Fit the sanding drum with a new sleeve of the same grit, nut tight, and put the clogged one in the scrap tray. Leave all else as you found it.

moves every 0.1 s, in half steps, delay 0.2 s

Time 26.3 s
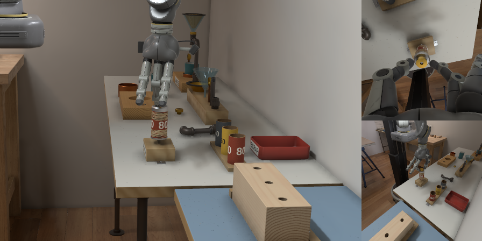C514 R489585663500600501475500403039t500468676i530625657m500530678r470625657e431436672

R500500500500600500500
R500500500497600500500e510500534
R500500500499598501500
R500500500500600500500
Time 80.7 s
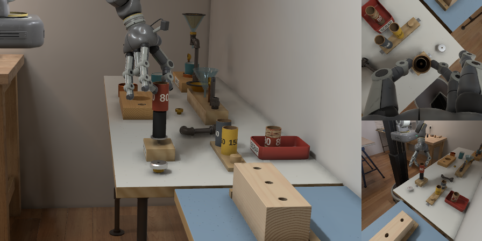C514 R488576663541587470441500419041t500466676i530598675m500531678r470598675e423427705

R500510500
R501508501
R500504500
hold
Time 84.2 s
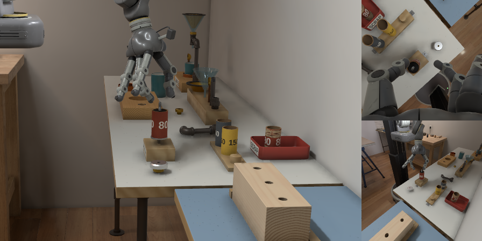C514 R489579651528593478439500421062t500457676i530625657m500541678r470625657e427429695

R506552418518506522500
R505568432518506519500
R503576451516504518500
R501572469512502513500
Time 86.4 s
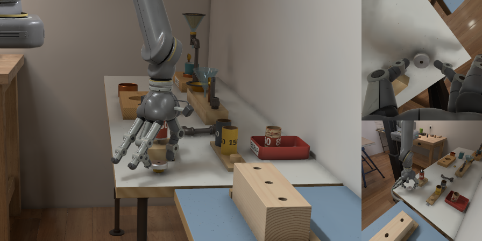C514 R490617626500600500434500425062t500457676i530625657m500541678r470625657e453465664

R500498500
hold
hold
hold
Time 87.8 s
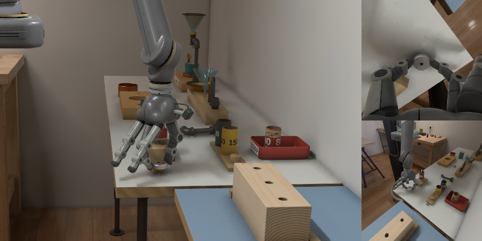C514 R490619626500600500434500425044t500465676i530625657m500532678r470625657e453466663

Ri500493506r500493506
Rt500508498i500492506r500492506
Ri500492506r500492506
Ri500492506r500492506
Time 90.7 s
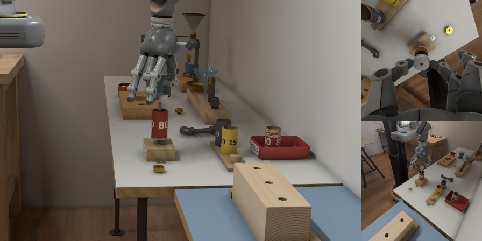C514 R489580663500600500448500414041t500466675i530595676m500531677r470595677e434434691

R500508500
R500510500
R500510500
R500510500
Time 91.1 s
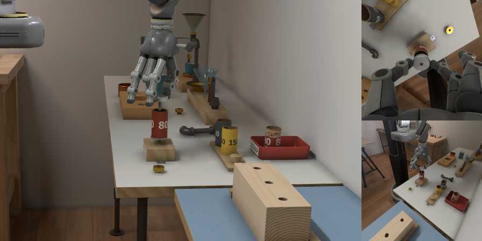C514 R489582662500600500448500415041t500466675i530595676m500531677r470595677e435435691

R500510500
R500510500
R500510500
R500510500
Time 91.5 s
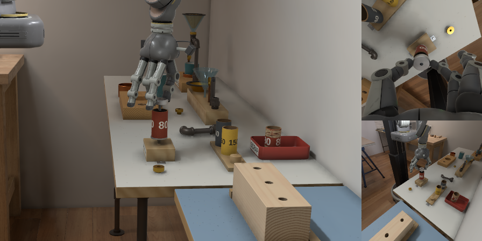C514 R489584662500600500448500415041t500466675i530595676m500531677r470595677e436436691

R500510500
R500510500
R500508500
R500506500
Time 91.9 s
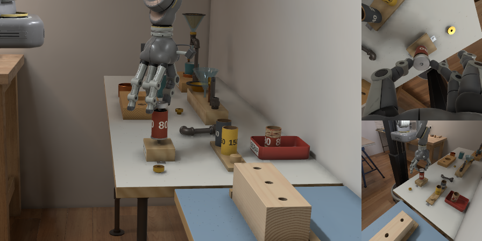C514 R489587662500600500448500414041t500466675i530595676m500531677r470595677e438437690

R500504500
R500504500
R500504500
R500504500
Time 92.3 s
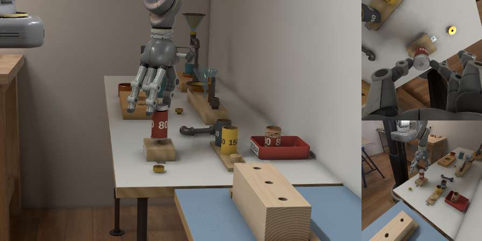C514 R489588662500600500448500415041t500466675i530595676m500531677r470595677e439438690

hold
hold
R500500500
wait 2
R500498500t500504499m500494499
Rt500501500m500499500
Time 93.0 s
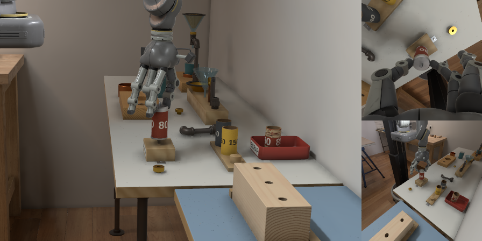C514 R489589662500600500448500415041t500466675i530595676m500531678r470595677e439439690

Rt500498500m500501500
R500498500t500497500m500502500
Rt500496500m500503500
Rt500494500i500509496m500506500r500509496
Ri500516492r500517491
Ri500521488r500517490
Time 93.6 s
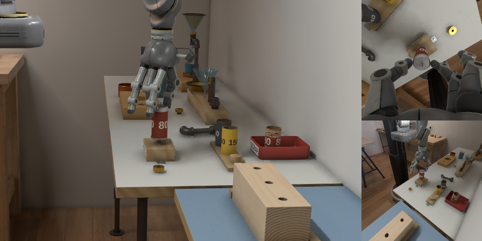C514 R489588662500600500448500415046t500464675i530595676m500533678r470595677e439439690

R500496500i500519488m500502500r500514491
R500482500i500514490r500511491
R499466496i500508493r500511491
R498456480500504500500i500504496r500505496
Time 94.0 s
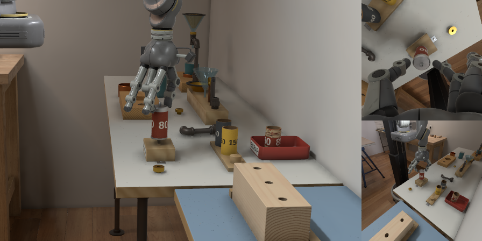C514 R489588662500600500448500415056t500459675i530615665m500538678r470612667e439438690

R500456459500506500500i500503497
R503476432500506500500r500505496
R505500414500508500500i500505496r500504496
R503518407500508500500i500505496
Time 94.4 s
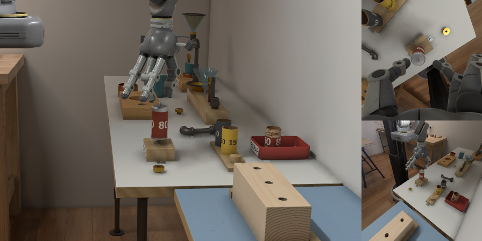C514 R489579658500600500446500416056t500459675i530620661m500539678r470620661e434434690

R503530410500508500500r500503497
R502548419500510500500i500501499r500503497
R502566435500510500500i500501499
R502580455499508499500e534556452
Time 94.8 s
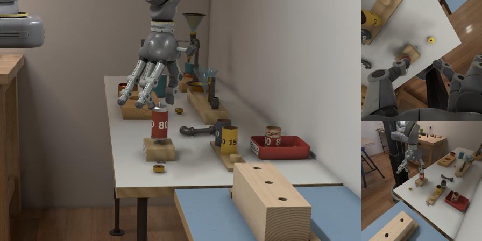C514 R490582638500600500441500419056t500459675i530624658m500539678r470621661e438440680

R501584472499508499500r500503497e530556459
R499576487499506499500e528550471
R500564497499504499500r500503497e523540481
R500546500r500503497
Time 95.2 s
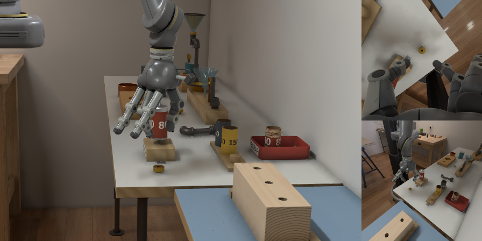C514 R490599627500600501436501423056t500459675i530623658m500539678r470620661e446453669

R499530501r500503497
R499514501r500506494
hold
hold
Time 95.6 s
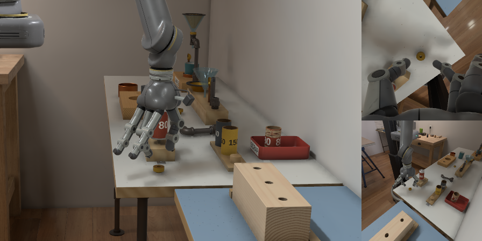C514 R490610626500600500434500425056t500459675i530623658m500539678r470618663e450460666

hold
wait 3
R501514501
R503528503
R500536503
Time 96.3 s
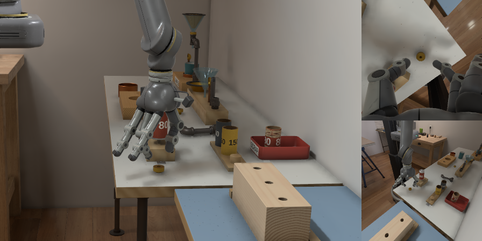C514 R490611626500600500434500425056t500459675i530623658m500539678r470619662e451460666

R499538501
R499530501
R500522500
R501510501
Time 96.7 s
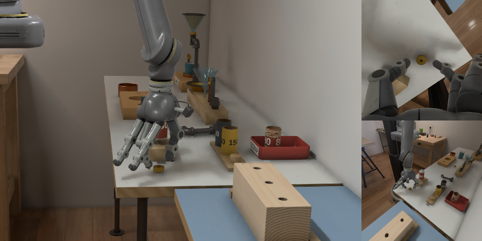C514 R490618627500600500434500425056t500459675i530623658m500539678r470619662e453465664

hold
hold
R500500500
Rt500504500m500496500
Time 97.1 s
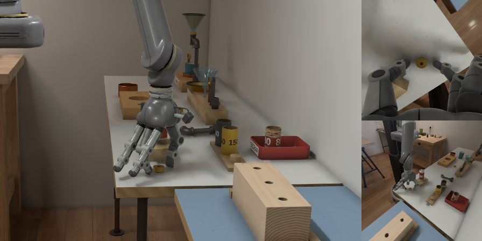C514 R491621627500600500434500425056t500459675i530623658m500539678r470619662e454468663

Rt500511500m500488500
Rt500511500m500488500
Rt500511500m500488500
Rt500504501m500499500
Rt500503500i500500499m500495499r500505496
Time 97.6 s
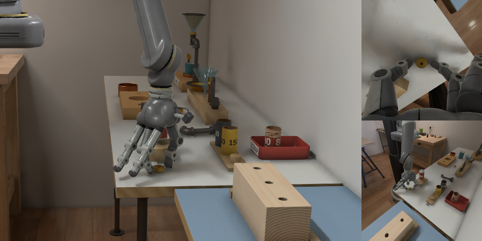C514 R491621627500600500434500425040t500466676i530623658m500530678r470619662e454468663

Rt500502500i500501499m500497500r500506495
Rt500505500i500502498m500495500
Rt500505500
Rt500501500m500499500
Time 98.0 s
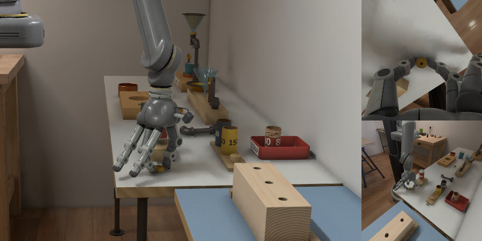C514 R491621627500600500434500425030t500471676i530621660m500524678r470621660e454468663

Rt500503499i500502498m500494498r500499501
Rt500506498i500497502m500488496r500494505
Rt500507497i500493505m500487495r500490508
Rt500509497i500492506m500487496
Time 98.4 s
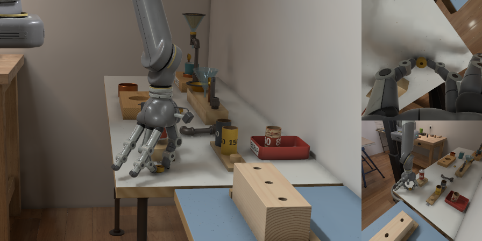C514 R491621627500600500434500425026t500474676i530621661m500523678r470624658e454468663

Ri500495503r500492506
Ri500499501r500492505
Ri500501500r500492505
R500496500r500492505
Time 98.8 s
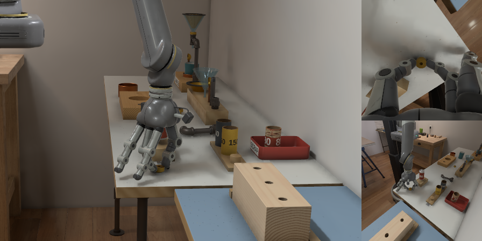C514 R491621627500600500434500425024t500474676i530607671m500521678r470613666e454468663

R500484500r500492505
R499466501i500498501r500492505
R500444506i500496502r500493504
R500428511500496500500
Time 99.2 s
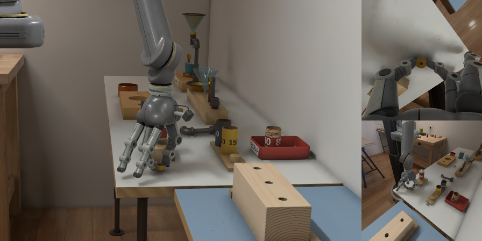C514 R490619627500600500434501425024t500474676i530608670m500521678r470603672e454466664

R499426520500476500500i500496502
R499432525500452500500i500495502
R499448525500426503500
R499460523500408503500i500495502r500499500
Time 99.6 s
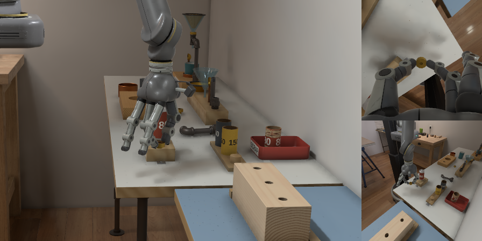C514 R490604630501600500445501417024t500474676i530603673m500521678r470598675e448455668

R499468523501400501500i500494502e464472476
R499472523501400501500
R499472523500400500500r500497501
R499474523500398500500
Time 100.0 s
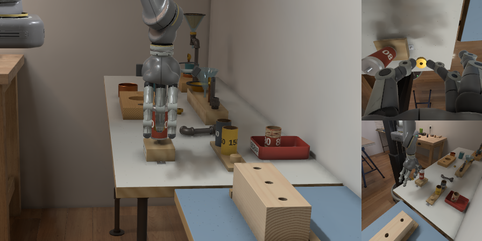C514 R490595636500600500513500401024t500474676i530596675m500521678r470597675e441447667

R498476524501398501500
R499476523501400501500
R499478525501400501500
R499478525501400501500
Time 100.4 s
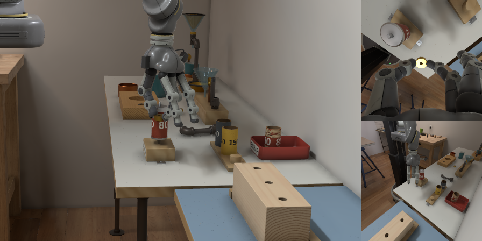C514 R490589641500600500580500440024t500474676i530594676m500521678r470595676e434442663

R499476525500400500500
R499476528500400500500e471490481
R499476531501400501500e474492481
R497476530501400501500e478492485
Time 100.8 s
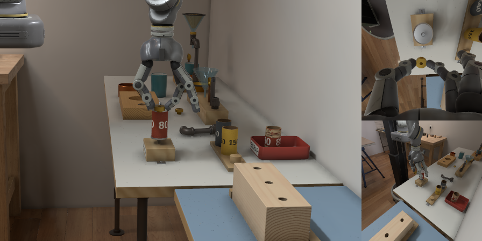C514 R490584647500600500599500514024t500474676i530594676m500521678r470595676e429439660

R497480530500400500500
R498482527500398500500
R501482524501398501500
R499486523501400501500
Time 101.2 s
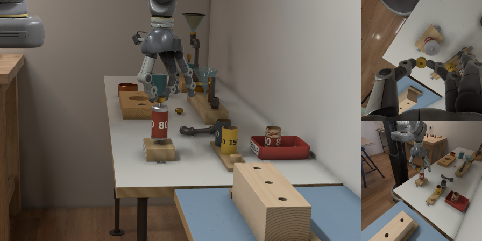C514 R489579653500600499560500580024t500474676i530594676m500521678r470595676e423437657

R499490523500400500500
R499490520500400500500
R499492517500400500500
R499498517500400500500e490514468
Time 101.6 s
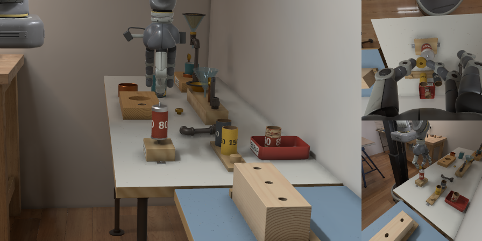C514 R489576658500600499485501599024t500474676i530594676m500521678r470594676e420437653

R499502514501400501500e493518466
R500504511501402501500
R500508508500412500500
R498512507501426499500
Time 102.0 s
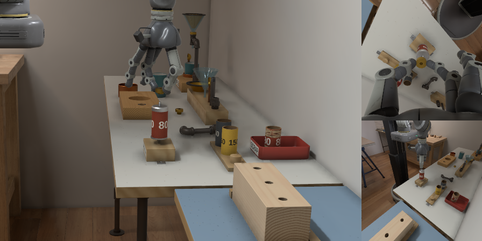C514 R489576661500600500420500560024t500474676i530594676m500521678r470594676e418439647

R498514504501450499500
R500514500500474500500
R501508501500488500500
hold
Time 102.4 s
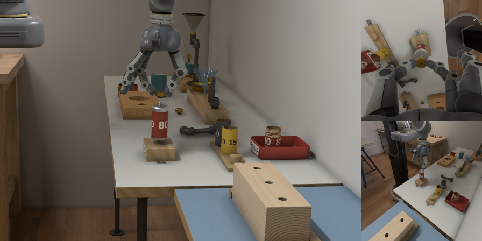C514 R488578663500600500401500515024t500474676i530594676m500521678r470594676e418442643

R499500499
R499500499
hold
hold
